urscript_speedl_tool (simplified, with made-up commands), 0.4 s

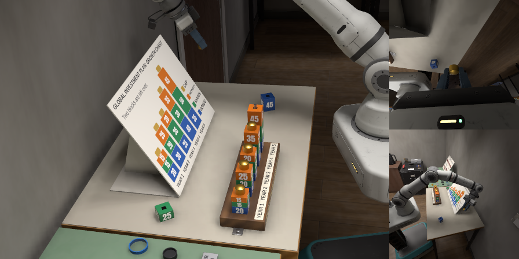R -34 660 1531, 49 87 9, -18 0 98, 23. Base. Camera 861, -5 54 84, 100 8 0

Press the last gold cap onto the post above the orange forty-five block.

speedl(in_tool([-0.084, -0.266, -0.032, 0.14, 0.01, 0.27]), a=5)
rq_move(255)
set_base([0.000, 0.000, 0.000])
